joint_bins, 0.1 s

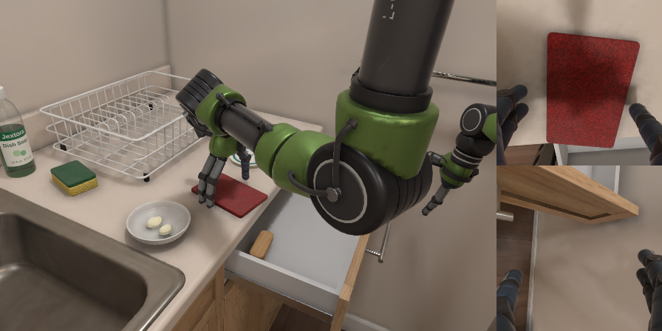R joints 12 -22 102 9 -80 13, 388 -273 121, 60 -17 -78, 66 -43 61, 126, tips 0 -75 146, 12 74 147, -12 74 147. L joints 19 -8 102 38 -83 104, 429 270 179, 0 0 -100, 56 -83 -1, 116, tips 0 67 146, 12 -66 147, -12 -66 147. Torso joints 814. Camera -201 451 623, 81 -29 -51, -31 -95 5

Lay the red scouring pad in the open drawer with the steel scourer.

128 128 128 128 128 128 255 128 128 128 128 128 128 128 128 128 127 128 128 128 129 128 233 128 128 128 128 129 128 128 129 128 128
